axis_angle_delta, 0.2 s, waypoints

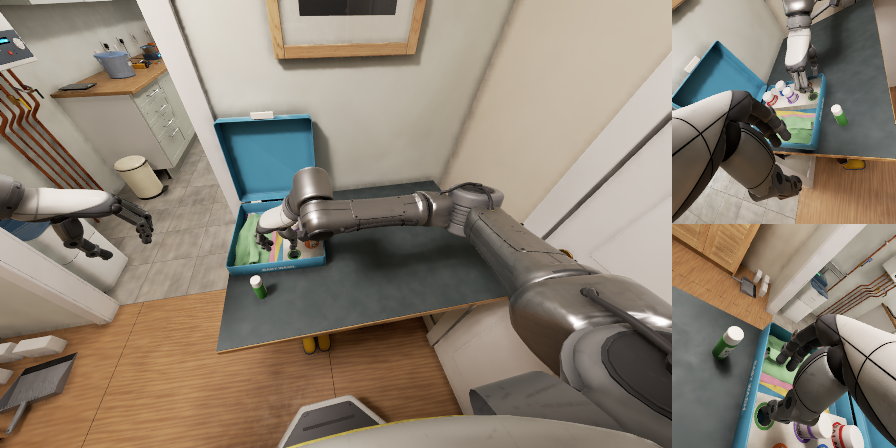R 545 58 143, 10 -4 -99, 32 95 0, 48, tips 13 19 134, 26 83 135, 7 82 136, -11 44 72. L 490 338 284, 0 0 -100, -55 83 0, 48, tips 13 -19 134, 25 -83 135, 7 -83 135, -11 -83 131. Base. Head -12 46. Camera 134 -14 631, 68 -14 -72, -20 -98 0

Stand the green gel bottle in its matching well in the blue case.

right position: -2.6 3.3 -0.1; rotation: 0.14 -0.04 -0.99 3.1; gripper: 4.8; thumb: -0.1 -0.1 0.0; index: -0.1 0.0 0.0; middle: 0.0 0.0 0.0; ring: 0.0 0.0 0.0
left position: 0.0 0.0 0.0; thumb: 0.0 0.0 0.0; middle: 0.0 0.0 0.0; ring: 0.0 0.0 0.0
base: 0.0 0.0 0.0
